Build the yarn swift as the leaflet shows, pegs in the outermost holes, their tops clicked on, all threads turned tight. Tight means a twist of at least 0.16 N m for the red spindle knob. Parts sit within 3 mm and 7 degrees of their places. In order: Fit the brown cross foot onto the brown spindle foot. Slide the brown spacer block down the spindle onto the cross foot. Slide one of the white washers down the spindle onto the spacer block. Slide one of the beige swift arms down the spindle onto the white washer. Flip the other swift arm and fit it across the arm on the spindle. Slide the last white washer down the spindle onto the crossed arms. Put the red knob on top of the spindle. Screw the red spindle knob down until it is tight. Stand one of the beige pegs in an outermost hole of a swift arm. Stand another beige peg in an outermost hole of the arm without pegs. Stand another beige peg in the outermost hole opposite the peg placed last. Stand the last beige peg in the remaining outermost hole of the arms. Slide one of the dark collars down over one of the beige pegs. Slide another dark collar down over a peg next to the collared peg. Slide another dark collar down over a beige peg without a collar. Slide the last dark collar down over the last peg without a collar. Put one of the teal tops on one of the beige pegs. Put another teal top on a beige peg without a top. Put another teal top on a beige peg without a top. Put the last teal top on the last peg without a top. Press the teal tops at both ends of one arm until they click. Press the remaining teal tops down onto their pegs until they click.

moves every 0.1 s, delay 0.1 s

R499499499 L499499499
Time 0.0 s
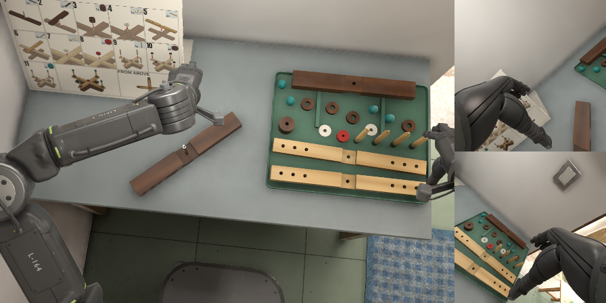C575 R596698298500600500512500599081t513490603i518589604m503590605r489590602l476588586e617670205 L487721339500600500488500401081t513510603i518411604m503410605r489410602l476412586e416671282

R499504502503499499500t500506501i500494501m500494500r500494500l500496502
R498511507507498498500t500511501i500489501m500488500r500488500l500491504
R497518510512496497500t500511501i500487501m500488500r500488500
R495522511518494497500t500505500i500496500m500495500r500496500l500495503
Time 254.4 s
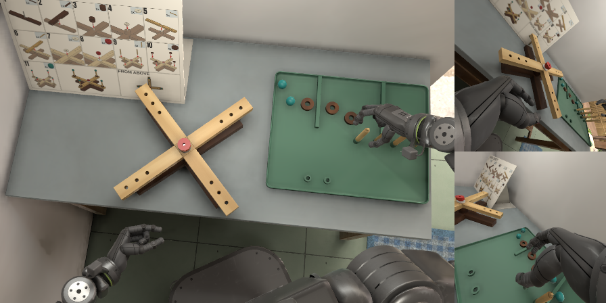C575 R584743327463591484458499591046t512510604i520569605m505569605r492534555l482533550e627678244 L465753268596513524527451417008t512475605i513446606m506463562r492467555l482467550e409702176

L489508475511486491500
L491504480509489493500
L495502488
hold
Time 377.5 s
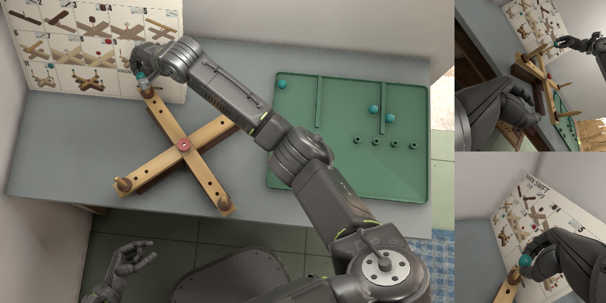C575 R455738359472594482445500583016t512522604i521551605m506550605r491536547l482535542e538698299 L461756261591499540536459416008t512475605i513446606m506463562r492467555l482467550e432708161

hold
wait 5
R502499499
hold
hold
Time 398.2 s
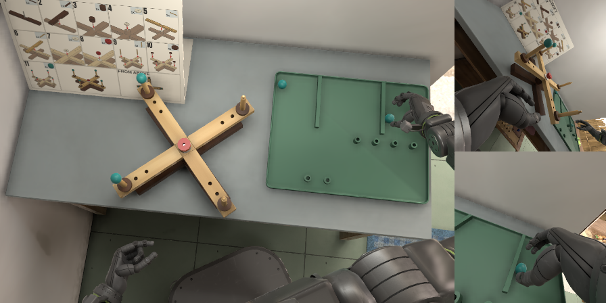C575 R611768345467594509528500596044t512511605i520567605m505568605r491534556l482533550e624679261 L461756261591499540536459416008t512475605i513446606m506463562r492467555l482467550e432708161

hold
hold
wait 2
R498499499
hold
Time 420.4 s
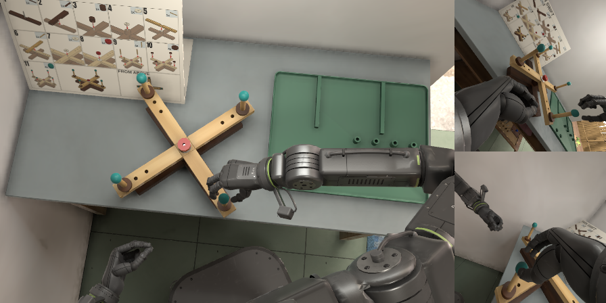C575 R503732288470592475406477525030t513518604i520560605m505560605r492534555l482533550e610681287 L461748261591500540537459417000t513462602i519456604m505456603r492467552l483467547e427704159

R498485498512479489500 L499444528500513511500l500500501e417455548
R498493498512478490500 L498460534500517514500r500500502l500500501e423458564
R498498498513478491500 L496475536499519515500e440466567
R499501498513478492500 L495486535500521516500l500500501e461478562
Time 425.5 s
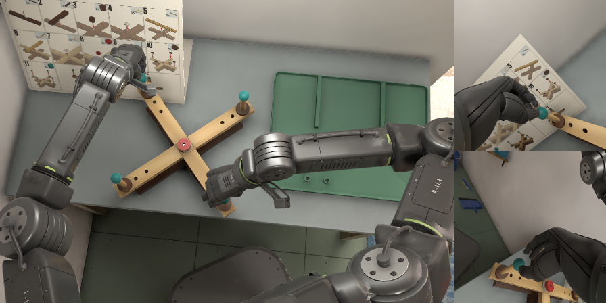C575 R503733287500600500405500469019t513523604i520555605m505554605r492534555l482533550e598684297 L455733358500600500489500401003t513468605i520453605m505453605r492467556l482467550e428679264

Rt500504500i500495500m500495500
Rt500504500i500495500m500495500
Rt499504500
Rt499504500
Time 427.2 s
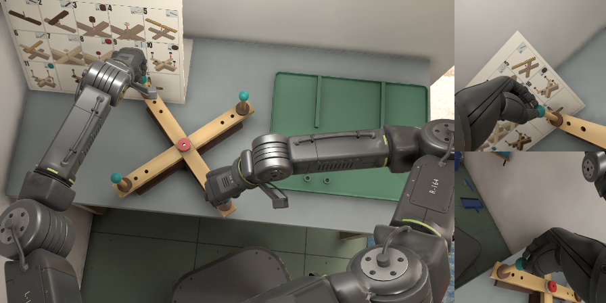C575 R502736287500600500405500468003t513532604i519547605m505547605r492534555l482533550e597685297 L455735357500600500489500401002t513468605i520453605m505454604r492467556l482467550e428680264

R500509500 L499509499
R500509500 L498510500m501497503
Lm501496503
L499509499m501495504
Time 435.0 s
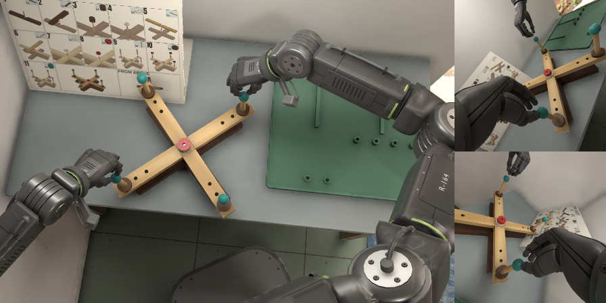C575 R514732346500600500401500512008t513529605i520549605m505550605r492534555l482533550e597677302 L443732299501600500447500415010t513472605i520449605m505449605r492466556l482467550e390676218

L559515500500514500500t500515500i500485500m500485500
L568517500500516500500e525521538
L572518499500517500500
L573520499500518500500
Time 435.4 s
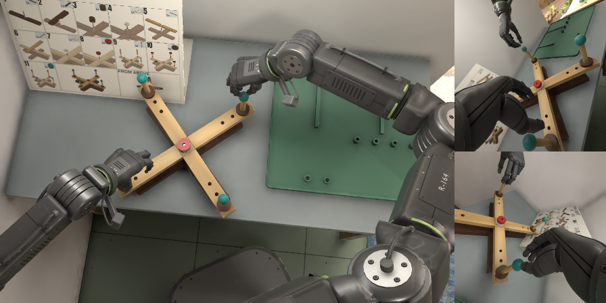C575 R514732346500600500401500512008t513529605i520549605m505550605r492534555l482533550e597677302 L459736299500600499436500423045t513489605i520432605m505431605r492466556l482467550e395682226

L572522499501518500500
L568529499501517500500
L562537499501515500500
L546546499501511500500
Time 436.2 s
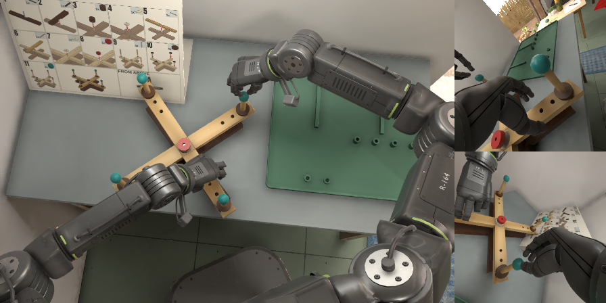C575 R514732346500600500401500512008t513529605i520549605m505550605r492534555l482533550e597677302 L493758300500600499417500445048t513491605i520430605m505430605r492466556l482467550e416696243

hold
L499505499
hold
hold
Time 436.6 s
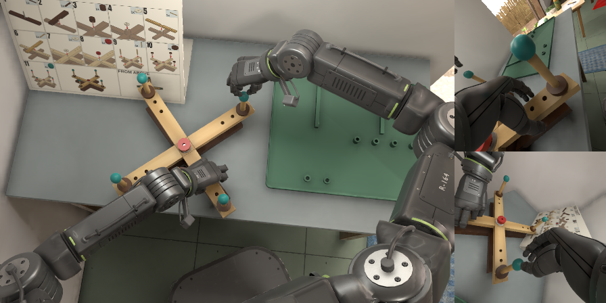C575 R514732346500600500401500512008t513529605i520549605m505550605r492534555l482533550e597677302 L494764300500600500416500445048t513491605i520430605m505430605r492466556l482467550e419699243

hold
Lt500496500i500503500m500503500
Lt500494500i500505500m500505500
Li500505500
Lt500495500i500505500m500505500
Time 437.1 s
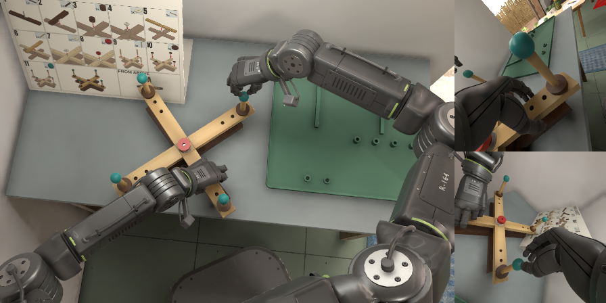C575 R514732346500600500401500512008t513529605i520549605m505550605r492534555l482533550e597677302 L494764300500600500417500445043t513488605i520433605m505433605r492466556l482467550e419699242

Lt500496500i500505500m500505500
Lt500496500i500505500m500505500
Lt500501500i500501500m500505500
Lt500495499i500502500m500501500r500500499
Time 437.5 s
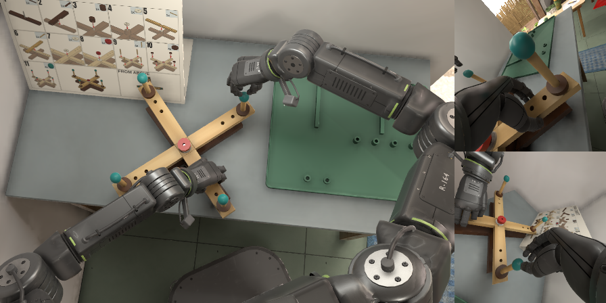C575 R514732346500600500401500512008t513529605i520549605m505550605r492534555l482533550e597677302 L494764300500600500417500445034t513484605i520438605m505438605r492466556l482467550e419699242

Lt500489498i499504499m500503499r500500497l500500498
Lt501484496i499506498m500504498l501500498
Lt501486497m500505498
Lt501486497i499508499m500507498r500500498l501499498
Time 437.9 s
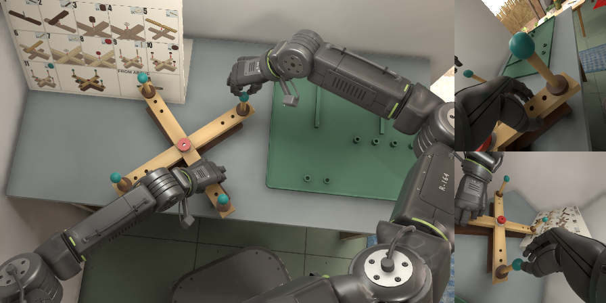C575 R514732346500600500401500512008t513529605i520549605m505550605r492534555l482533550e597677302 L494764300500600500417500445032t513483604i520439605m506438605r492466553l482467548e419699242

Lr500500498
Lr500500498l500500498
hold
Lm499507498r500500498l500500498
L500499499
hold
L501499499500499500500i500508498r500499498l500499499
hold
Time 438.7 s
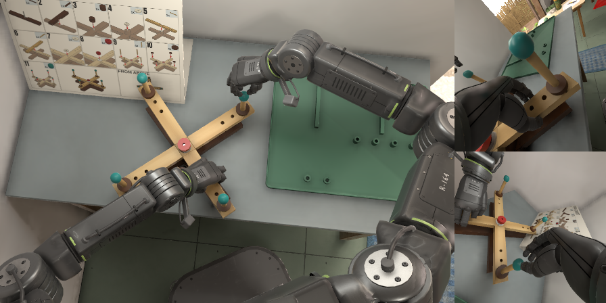C575 R514732346500600500401500512008t513529605i520549605m505550605r492534555l482533550e597677302 L494764300500600500417500445031t513482604i519439606m505438605r492466549l482466544e419699243

L500499499
hold
Lr499499499l500499499
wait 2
L500500499
L500500499500499500500
hold
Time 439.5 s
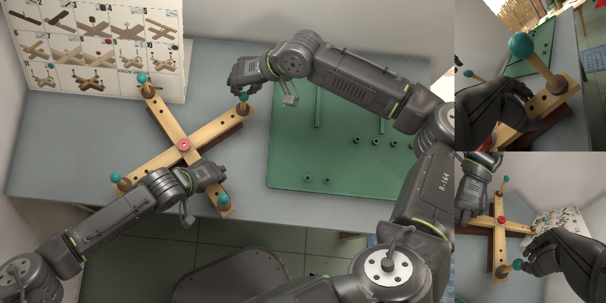C575 R514732346500600500401500512008t513529605i520549605m505550605r492534555l482533550e597677302 L494764300500600500417500444031t513483604i520439605m505439605r491464547l482464543e419699242

L500499499
hold
L500499499
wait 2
L500499499
L500499499500499500500
hold
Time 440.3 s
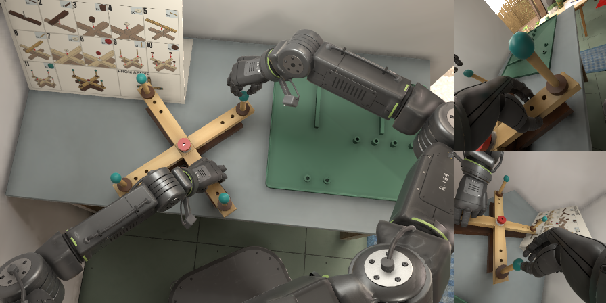C575 R514732346500600500401500512008t513529605i520549605m505550605r492534555l482533550e597677302 L494764300500600499418500443031t513483604i520439605m505439605r491464547l482464543e419699242

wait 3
Lt501493499i499504499m500503499
Lt501500500i500501500m500501500
Lt500501500i500499500m500499500
Lt500501500i500498500m500498500
Lt500501500i500497500m500497500
Lt500502500i500497500m500497500
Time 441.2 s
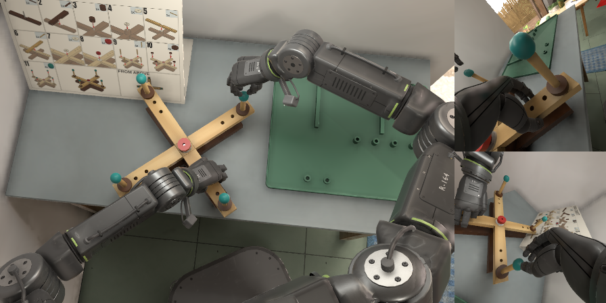C575 R514732346500600500401500512008t513529605i520549605m505550605r492534555l482533550e597677302 L494764300500600499418500443036t513485605i520437605m505437605r491464547l482464543e419700242

Lt500508500i500492500m500492500r500500501l500502502
Lr500501505l500501502
Ll501502505
Lr500501503l500501503
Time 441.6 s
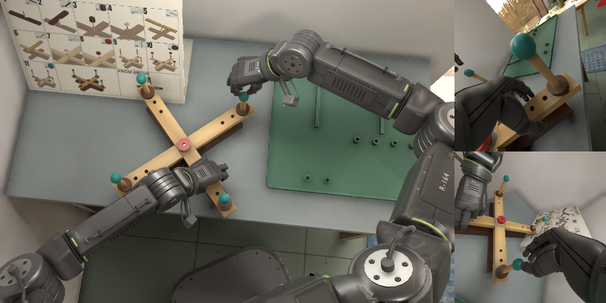C575 R514732346500600500401500512008t513529605i520549605m505550605r492534555l482533550e597677302 L494764300500600499418500443050t513492605i520429605m505429605r491465550l481466545e419700242

Lr500500502
Lr500500502l500500501
Ll501500501
Lr500500502l501500501
R500494499 L500496499l500500501
R500485499 L500488499l500500501
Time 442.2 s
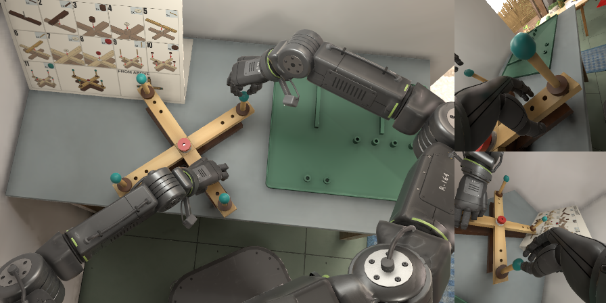C575 R514732346500600500401500512008t513529605i520549605m505550605r492534555l482533550e597677302 L494764300500600499418500443052t513493605i520429605m505428605r491466554l482467548e419700242

R499472499 L500476499l500500501e492489505
R499460499 L500461499r500501501
R499456499 L500448498l501500501
R500459498 L500438499
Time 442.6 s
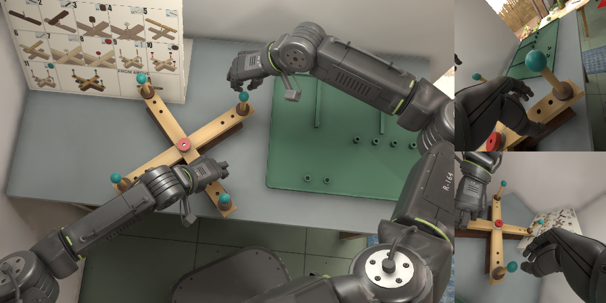C575 R514724346500600500401500512008t513529605i520549605m505550605r492534555l482533550e597675302 L494756300500600500418500443052t513493605i520429605m505428605r491466555l482467549e417697243

R500470498 L499432499
R500482498 L499430498
L500435498
L500446498
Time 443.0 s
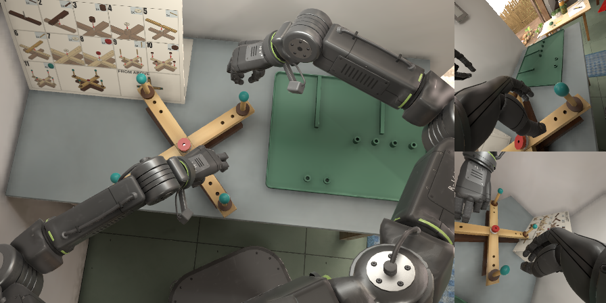C575 R514715346500600500401500512008t513529605i520549605m505550605r492534555l482533550e598671303 L494736300500600500418500442052t513493605i520429605m505428605r491467556l482467550e413690246

L500462498
L500478499
hold
hold
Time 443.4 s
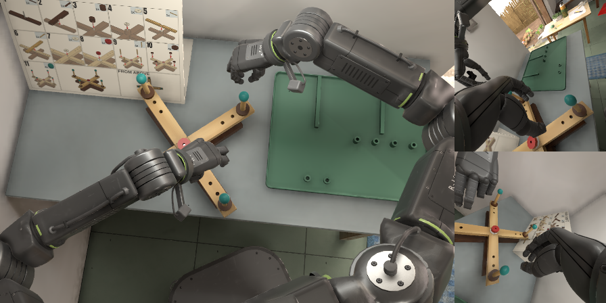C575 R514714346500600500401500512008t513529605i520549605m505550605r492534555l482533550e598671303 L494724300500600500418500443052t513493605i520429605m505428605r491467556l482467550e411684249

L499498498
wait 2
R499496499t500494500i500505500m500505500
R499493499t500489500i500511500m500510500
R499489499t500484500i500516501m500515500
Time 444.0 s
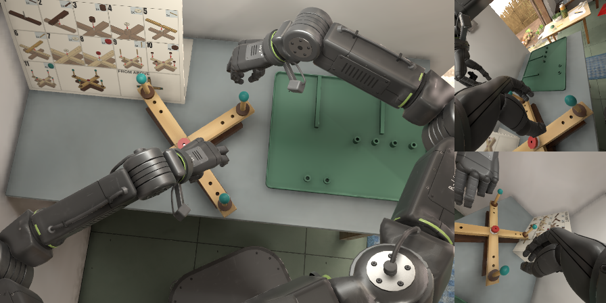C575 R514714346500600500401500512010t513528605i520550605m505551605r492534555l482533550e598671303 L494724300500600499418500443052t513493605i520429605m505428605r491467556l482467550e411684249

R499487498t500484500i500516501m500516500
R500487498i500511500
R500489498
hold
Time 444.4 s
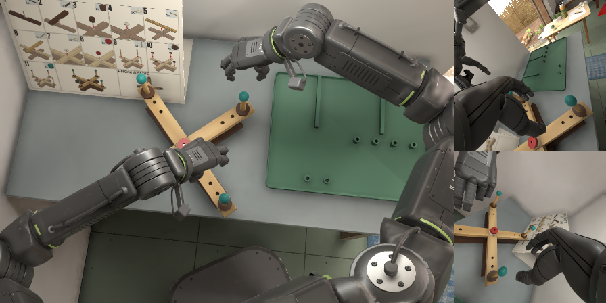C575 R514711346500600500401500512046t513510605i520569606m505569606r492534555l482533550e598670303 L494724300500600499418500443052t513493605i520429605m505428605r491467556l482467550e411684249

hold
R499498499
hold
hold
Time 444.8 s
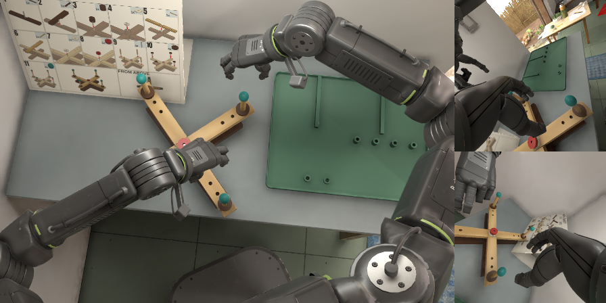C575 R514709346500600500401500512050t513508605i520571605m505571605r492534555l482533550e599670303 L494724300500600499418500443052t513493605i520429605m505428605r491467556l482467550e411684249

hold
hold
hold
hold
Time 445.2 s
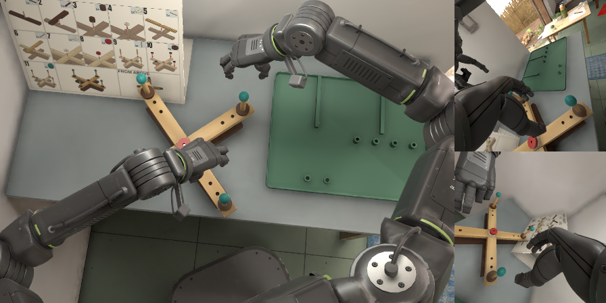C575 R514709346500600500401500512050t513508605i520571605m505571605r492534555l482533550e598670303 L494724300500600499418500443052t513493605i520429605m505428605r491467556l482467550e411684249

hold
hold
hold
hold
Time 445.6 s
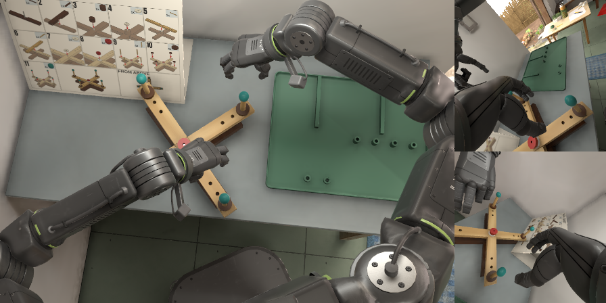C575 R514709346500600500401500512050t513508605i520571605m505571605r492534555l482533550e598670303 L494724300500600499418500443052t513493605i520429605m505428605r491467556l482467550e411684249

done
